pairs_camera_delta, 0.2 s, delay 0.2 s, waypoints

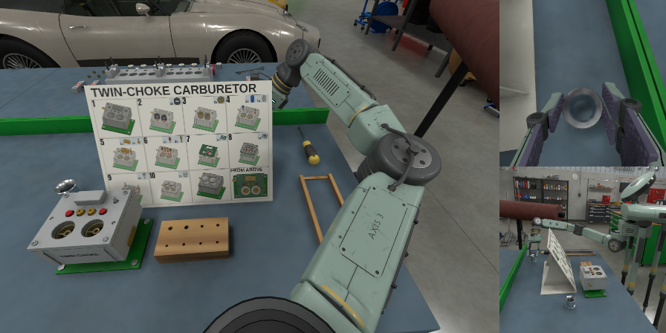R 1 -148 712, -56 55 62, 8 -70 71, 45. Base. Head 13 45. Camera 1335, 0 -71 -70

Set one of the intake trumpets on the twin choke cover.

position x=+90 y=-7 z=-21 rotation rx=-0.4 ry=-0.2 rz=+0.0 grip=-9 | base forward=+0 left=+0 turn_left=+0.0
